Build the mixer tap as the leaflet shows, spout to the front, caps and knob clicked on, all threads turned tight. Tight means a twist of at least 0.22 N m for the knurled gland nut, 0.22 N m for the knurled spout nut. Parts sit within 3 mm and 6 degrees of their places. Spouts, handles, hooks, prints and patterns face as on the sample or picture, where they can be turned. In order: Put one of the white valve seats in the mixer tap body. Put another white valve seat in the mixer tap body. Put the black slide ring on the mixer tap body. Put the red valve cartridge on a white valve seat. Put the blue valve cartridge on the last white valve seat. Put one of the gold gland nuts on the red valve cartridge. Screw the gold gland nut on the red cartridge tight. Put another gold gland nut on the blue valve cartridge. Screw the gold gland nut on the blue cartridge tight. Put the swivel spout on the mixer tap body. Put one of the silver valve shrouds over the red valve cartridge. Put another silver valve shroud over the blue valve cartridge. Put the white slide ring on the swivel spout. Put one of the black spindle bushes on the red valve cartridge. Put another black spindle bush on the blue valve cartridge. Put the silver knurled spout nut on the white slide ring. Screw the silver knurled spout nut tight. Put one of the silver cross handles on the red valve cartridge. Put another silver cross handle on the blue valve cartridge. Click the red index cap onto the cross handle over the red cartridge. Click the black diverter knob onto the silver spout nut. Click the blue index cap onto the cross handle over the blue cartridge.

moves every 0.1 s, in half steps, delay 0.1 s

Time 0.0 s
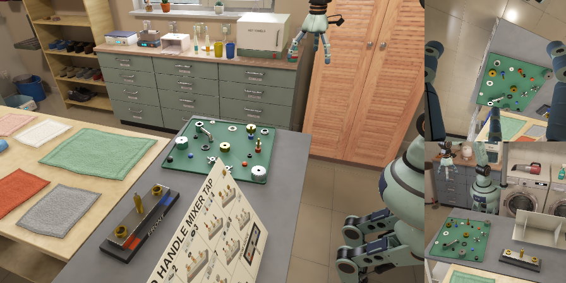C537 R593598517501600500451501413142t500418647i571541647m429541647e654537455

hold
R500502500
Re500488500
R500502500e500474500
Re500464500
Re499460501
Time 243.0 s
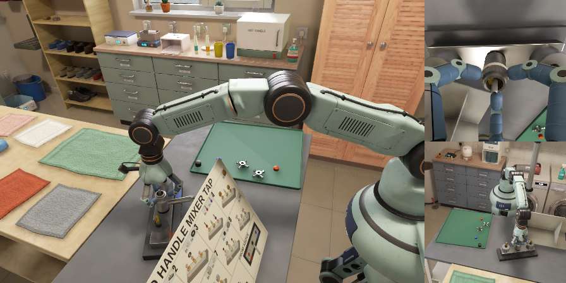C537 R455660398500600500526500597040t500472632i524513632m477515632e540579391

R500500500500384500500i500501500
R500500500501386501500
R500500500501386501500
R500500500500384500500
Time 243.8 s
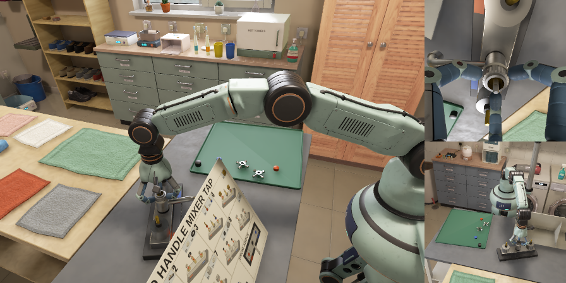C537 R455660398500600500400500508039t500472632i524514633m476514632e540579391

R500500500501384501500
R500500500501384501500
R500500500500386500500
R500498500500384500500
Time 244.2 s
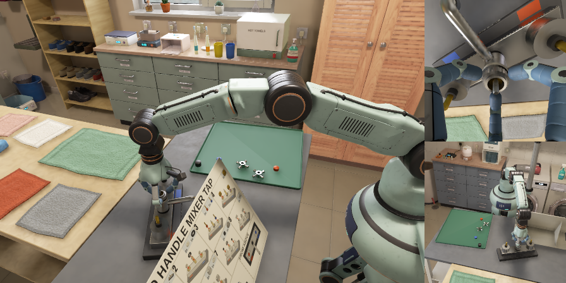C537 R455660398500600500431500428039t500472632i524514633m476514632e540579391

R500500500501384501500
R500500500501384501500
R500500500501384501500
R500500500501386501500
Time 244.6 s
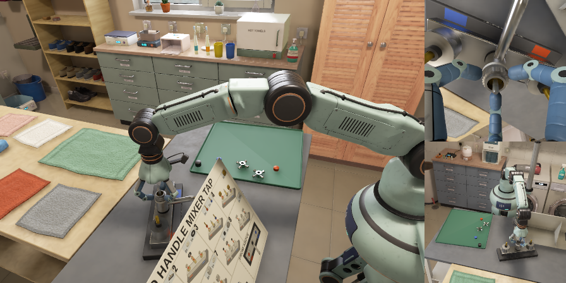C537 R455660398500600500501500400039t500472632i524514633m476514632e540579391

R500500500500384500500
R500500500500384500500
R500500500501384501500
R500500500501392501500
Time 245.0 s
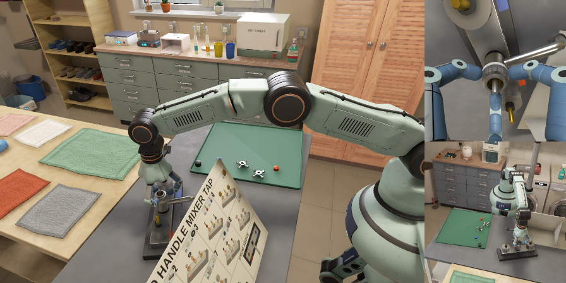C537 R455660398500600500584500446039t500472632i524514633m476514632e540579391

R500500500501432501500
hold
hold
hold
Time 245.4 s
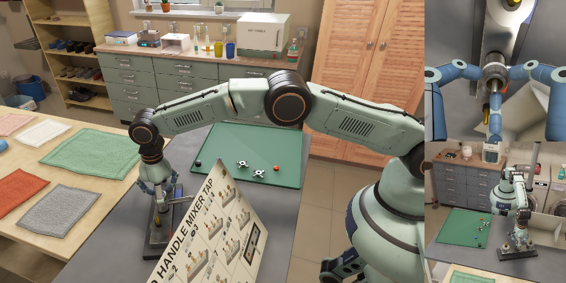C537 R455660398499600500596501473039t500472632i524514633m476514632e540578391

R500500500500502500500t500505500i496498500m504497500
R500500500499504499500
R500500500499506499500i496498500
R500500500500512500500t500498500i496498500m499500500
R501500501500526500500i496498500
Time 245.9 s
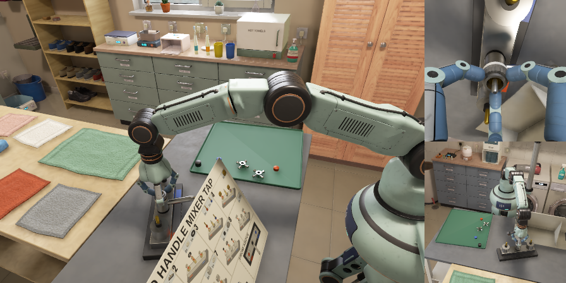C537 R455660398500600500595500470032t500476633i521512633m479513633e540579391

R501500501500544500500t500503498i495497497m505497497
R500502500500572500500t500510495i488493492m514492492
R499502499500600500500
R499500499499612499500t500509495i487494491m513491492
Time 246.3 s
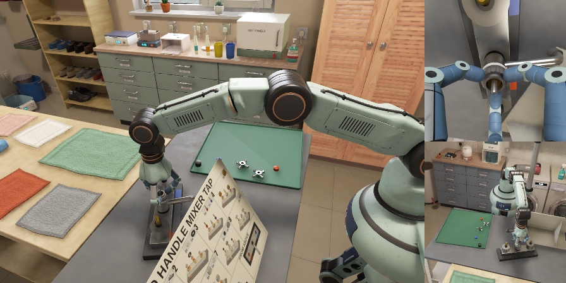C537 R455660398499600500573500431029t500477632i519509632m480512631e540578391

R499502499499614499500t500511494i484493489m515490490
R499502501499614499500t500513493i481492486m517488488
R499502501499614499500t500514492i479490484m519487486
R499502501499614499500t500516490i477489481m521486483
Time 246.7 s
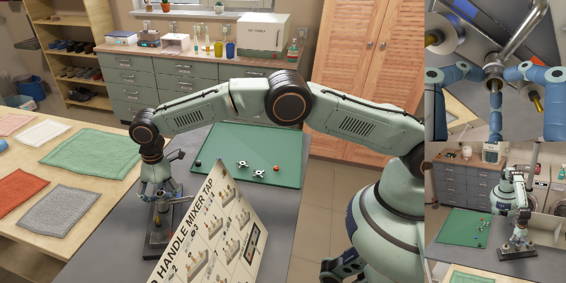C537 R455660398500600500495500400029t500477632i519509632m481513632e540578391

R499502501499614499500t500517490i476489480m522485482
R499502501499614499500i475489480
R499502501499616499500
R500502503499616499500
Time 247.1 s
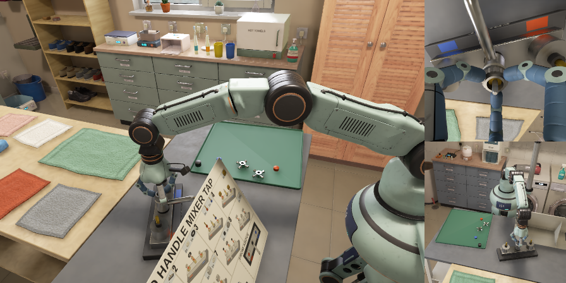C537 R455660397500600500421500439029t500477632i520509632m481513632e540579391

R500502503500616500500
R500502503500614500500
R500502503499614499500
R500502503499614499500
